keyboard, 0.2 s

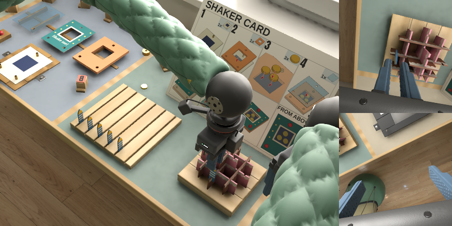R 238 620 364, 0 100 0, 61 0 -79, 110. L 139 778 585, 0 100 0, 64 0 77, 16. Camera 903, 4 73 68, 100 -5 0

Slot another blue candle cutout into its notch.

L> a12 r6 w6 e5
